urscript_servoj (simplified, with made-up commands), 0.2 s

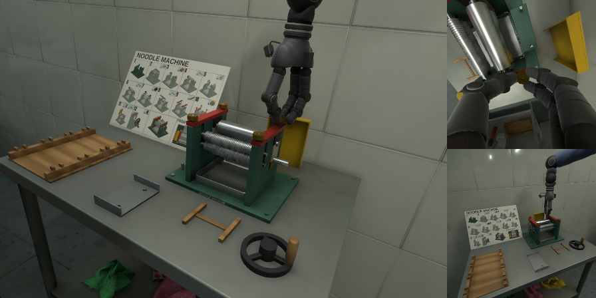R joints 79 67 -95 87 -75 -3 162, 715 -626 999, 0 1 -100, 61 -79 -1, 12, tips 0 -19 176, 15 17 178, -15 15 177. Torso joints 920. Camera 60 -482 1193, 91 -1 -42, 3 -100 8
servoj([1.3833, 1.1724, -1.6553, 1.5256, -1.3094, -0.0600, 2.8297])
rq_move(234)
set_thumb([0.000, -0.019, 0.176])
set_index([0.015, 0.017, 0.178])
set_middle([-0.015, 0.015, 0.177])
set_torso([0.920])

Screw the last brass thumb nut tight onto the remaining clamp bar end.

servoj([1.3903, 1.1731, -1.6609, 1.5333, -1.3088, -0.0672, 2.6852])
rq_move(255)
set_thumb([0.000, -0.018, 0.176])
set_index([0.015, 0.016, 0.177])
set_middle([-0.015, 0.014, 0.177])
